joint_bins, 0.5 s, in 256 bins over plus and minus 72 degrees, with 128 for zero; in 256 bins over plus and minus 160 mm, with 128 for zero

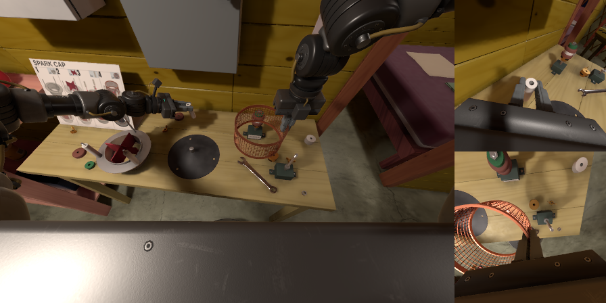R joints 123 27 -111 125 -69 21 6, 434 -180 257, 0 0 -100, 1 -100 0, 3. L joints 90 46 -124 93 8 14 -98, 638 171 155, 41 -81 -42, -89 -45 0, 20. Torso joints 698. Base. Camera 119 1 619, 53 0 -85, 0 -100 0

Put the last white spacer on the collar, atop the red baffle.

128 128 128 128 128 129 128 0 146 149 129 125 98 159 114 39 126 128 128 128
